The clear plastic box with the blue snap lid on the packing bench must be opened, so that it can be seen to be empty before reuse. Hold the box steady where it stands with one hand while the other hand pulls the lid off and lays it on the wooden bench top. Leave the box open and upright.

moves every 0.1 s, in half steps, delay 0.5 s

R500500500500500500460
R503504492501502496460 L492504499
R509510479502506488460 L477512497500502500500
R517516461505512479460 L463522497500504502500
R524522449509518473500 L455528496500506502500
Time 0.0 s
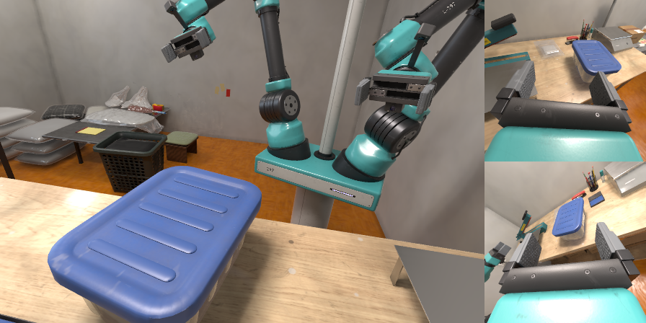C527 R456513431493515401410541512094 L563526367440515421421506561094

R528530436512520466500 L451532494500506502500
R531536429513522462500 L449534495500506502500
R531538427517524461500 L449536495500506502500
R529538432520524465500 L451536494500504502500
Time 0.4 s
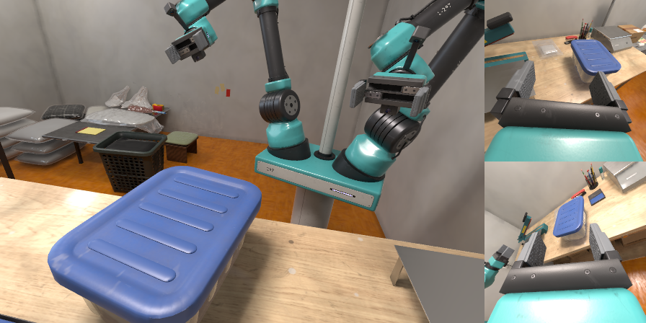C527 R457515427491517402413547516071 L560528367439515422422506562094

R530536436520522467500 L451536494500504502500
R528536438520522469500 L451536494500506502500
R529534442520522471500 L455538494500506502500
R529536442522522471500 L453540494500506502500
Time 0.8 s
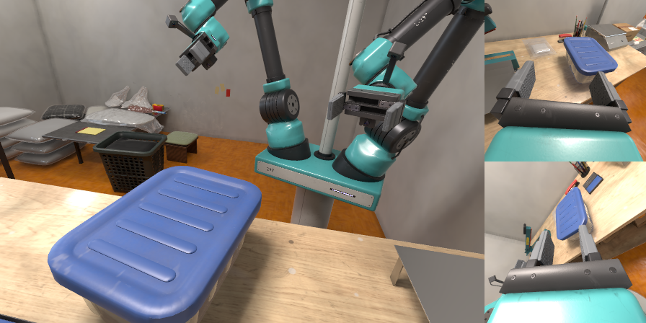C527 R464522413482530406432565534044 L549535366436514425425504566094

R527536446523520473500 L455538496500506502500
R526536448523520475500 L455538496500506502500
R526534450523522477500 L455540496500506502500
R524534450523522477500 L455542496500506502500
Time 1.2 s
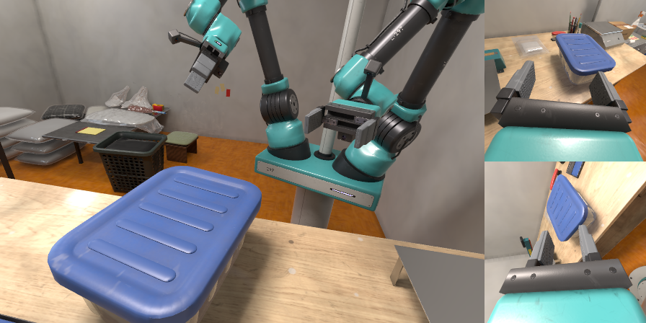C527 R470530399476550417457571555044 L538543364433513427427503568094

R526536450523522477500 L455542494500506502500
R526536452523522477500 L457540496
R524534454523522477500 L457542496500504502500
R524534454523522479500 L457542496500506502500
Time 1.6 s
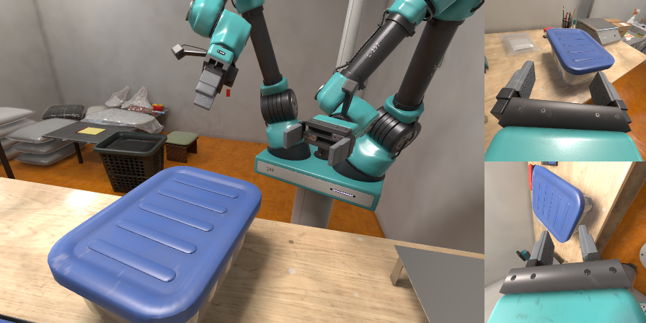C527 R476538387475568431481566573044 L528552363429512430430502571094

R524536452523522479500 L463540497500506502500
R526534454523520477500 L469532498
R523530459521518479500 L477524497500504500500
R518524467516516486500 L486514498
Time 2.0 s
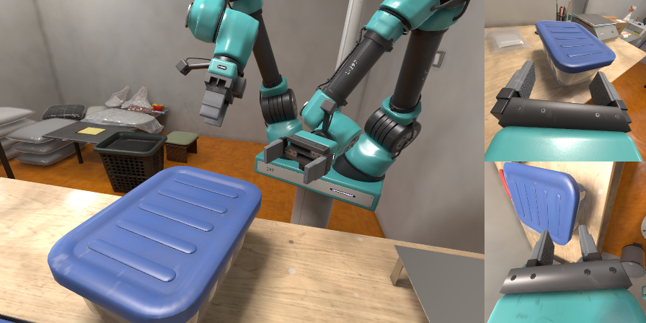C527 R482545376478583450506553585044 L519561362427512433432501574094

R513518478511512491500
R506510487507506493500
R503506494
hold
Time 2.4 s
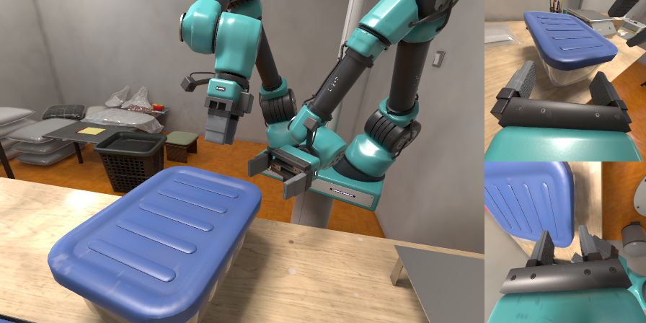C527 R488553366486594469528534590044 L511569361424511436435500576094

L500500500
hold
hold
R500504498 L509512509
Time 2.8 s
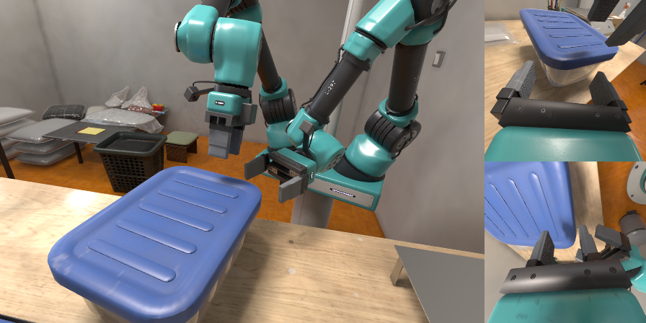C527 R490557362491597478536524590044 L510570361424511436436500577094

R501514492 L521528523
R500524488 L519542526
R500530488 L506554517
R501532490 L481546492500498500500
R501532494 L453524464
R500532498 L443508451
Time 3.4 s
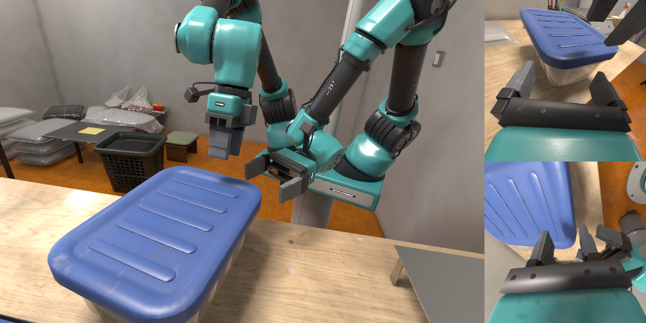C527 R490557362491597477536524590044 L510571362424511436436500577094

R500530500 L445500453
R500522500 L455498462
R500518500 L464498468500498500500
R502514500 L475500477
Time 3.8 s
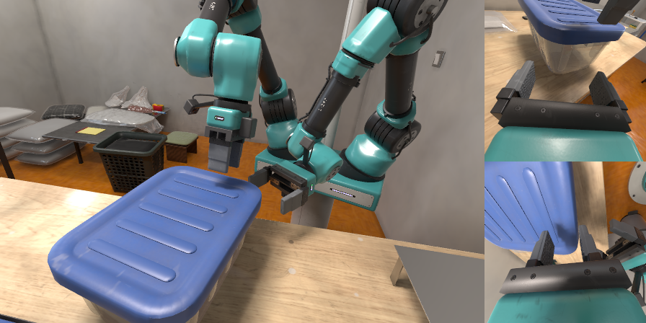C527 R491563359491597477536524590044 L511581365424511436435500576094

R500510500 L482500484
R500510500 L489498491
hold
hold
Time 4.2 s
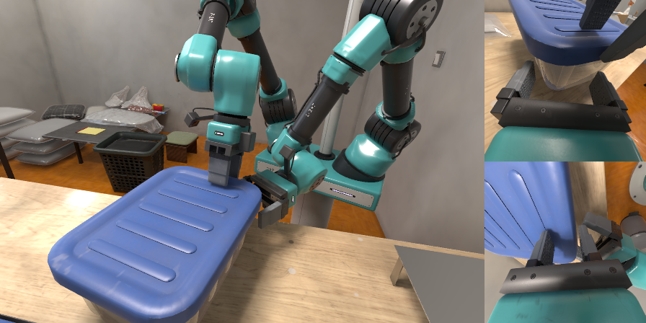C527 R491569359491597477536524590044 L499582355424511436435500576094

R502504500502500500460 L498500498500500500493
R502498500502500498460
R503498504504500497460
R503500508504500499465 L496498497
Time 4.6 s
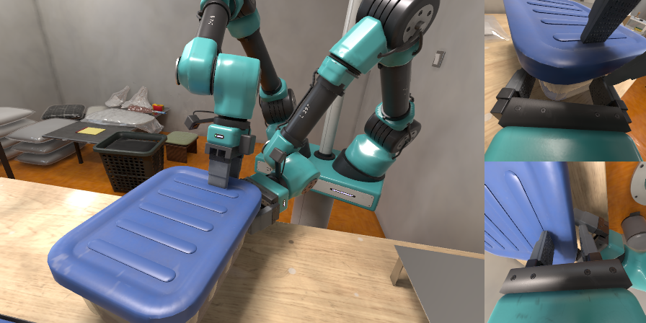C527 R491570359491597477536525590044 L495582351425511435434500576094

hold
hold
hold
hold
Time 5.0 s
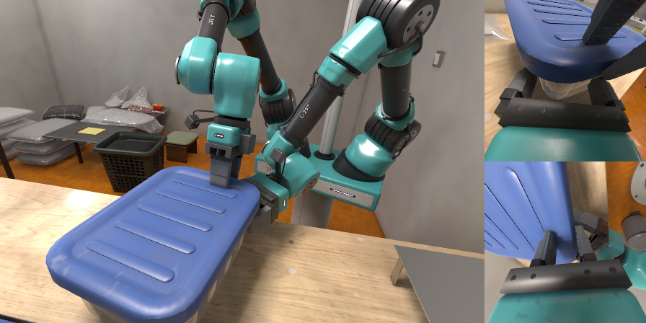C527 R491570359491597477536525590031 L495582351425511435435500576088

R505498507506500497500 L498500498
R506490511507500495500
R506482511509500493500 L497502496500500500500
R505476507509500493500
R504474503509500495500
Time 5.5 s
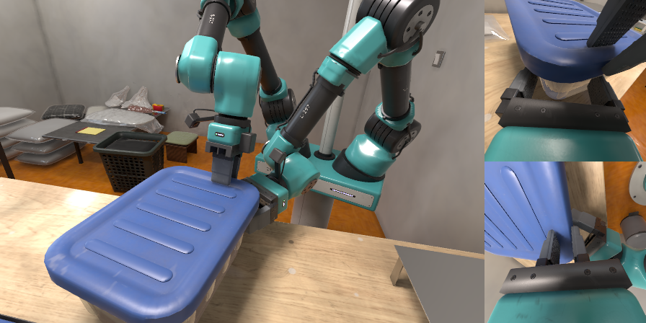C527 R491570359491597477536524590023 L495582351425511435435500576087

R504472503507500495500
R504474499505500495500
R501472496505500495500
R496480486
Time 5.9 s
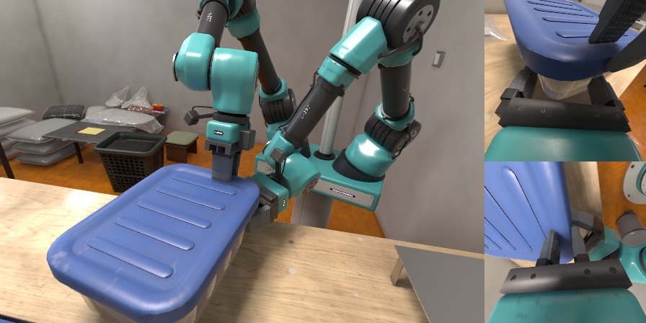C527 R491568360494598482537519591022 L495582352424510436436500577088

R493484479500500502500
R491480479497500504500 L497502496
R494474485493500505500
R497468494489500506500 L500500498
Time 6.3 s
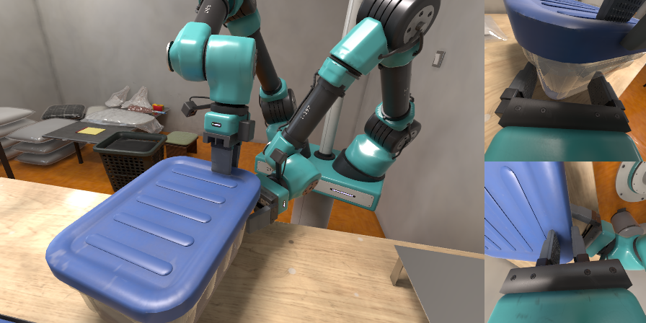C527 R491563360496599488537513592022 L495583351424510436436500577088

R500464500487500506500 L500500498
R500476502
R500494500496500503500
hold
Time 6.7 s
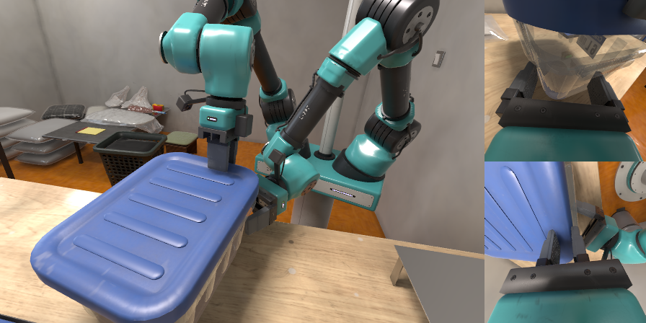C527 R490559356496599488537513592022 L495583351424511436435500576087

R500498500
hold
hold
R482498500498510500500
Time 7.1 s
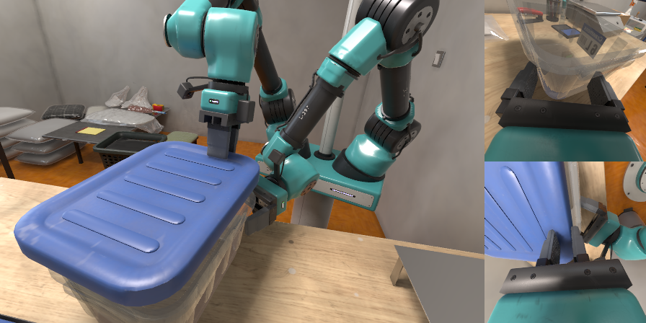C527 R489554356493598482537519591022 L495583350424511435435500576087

R464496499498520500500
R447494499500526500500
R439494500500530502500
R434494501498534502500
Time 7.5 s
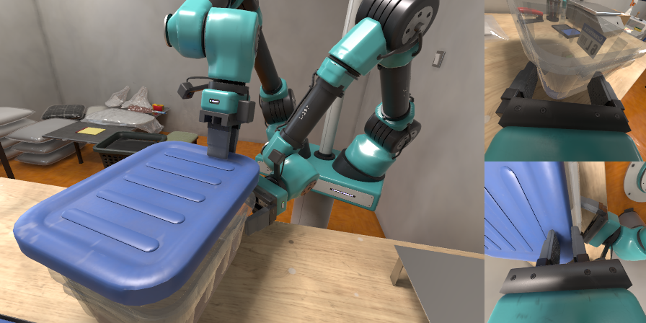C527 R490554356493598481537520591022 L495583350425511435435500576087

R434496501498534500500
R435498498498534500500
R435500498500534502500
R436500500498534502500
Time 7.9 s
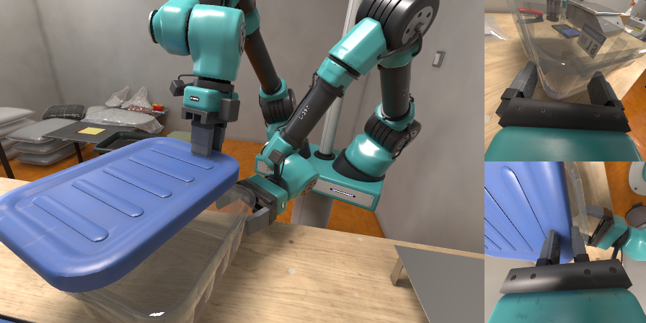C527 R481553356490598483551520584022 L495583350425511435435500576087

R434504501498534502500
R435506498498534502500
R435510498500534500500
R436510500500534500500
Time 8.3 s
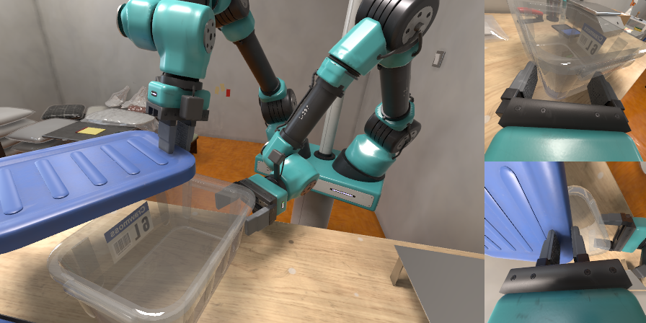C527 R466552356486598486572520567022 L495583350425511435435500576087

R436518500500534502500
R436520500498534502500
R434526501498534502500
R436534500500534502500
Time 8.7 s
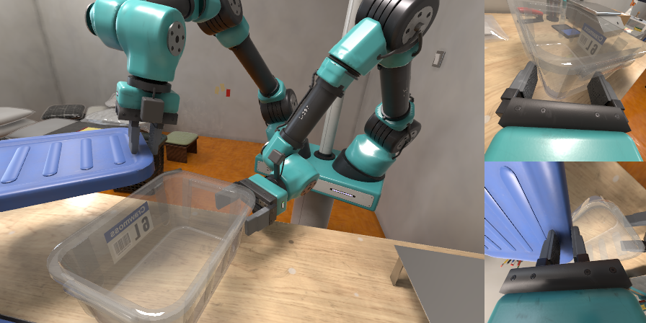C527 R451554355482598490587520545022 L495583350425511435435500576087

R435544498500534502500
R437558500500532502500
R443570499500528502500
R454584500500524502500
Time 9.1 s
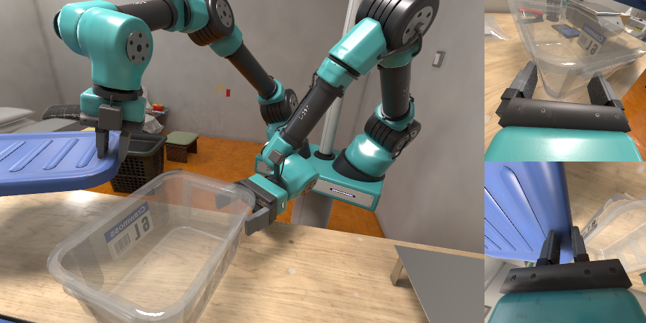C527 R437558356481598495596520520022 L495583350425511435435500576087

R466590498498518502500
R480586499498510502500
R492574499500504502500
R496560501
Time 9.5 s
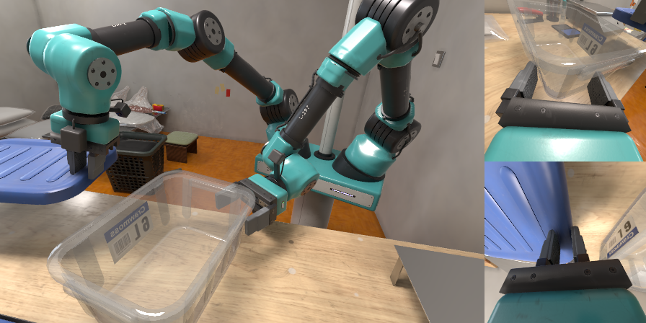C527 R423569356480598501598520495022 L495583350425511435435500576087

R498548500
R500532500
R500520500
R500510500
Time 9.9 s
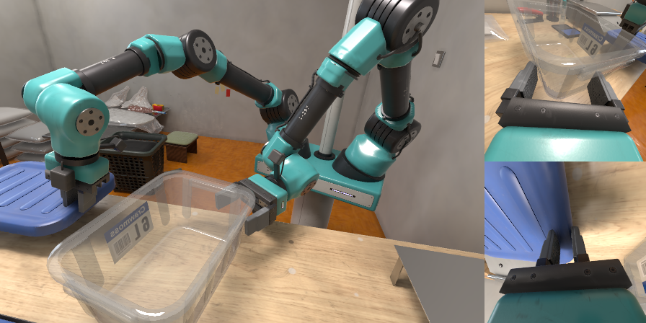C527 R417588356480598503597520484022 L495583350425511435435500576087

hold
hold
hold
R500498500500502500526 L500502500500500500507
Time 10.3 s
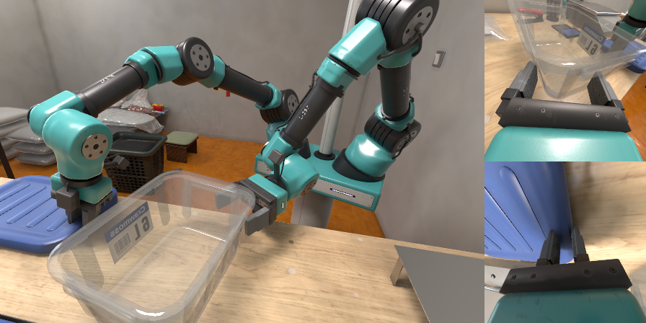C527 R416598356480598503597520483022 L495583350425511435435500576087

R500496500 L500504500
L502506500
R500496500 L504508503
R500484500 L514506512
R504464499 L527502523
R512438498 L547498534
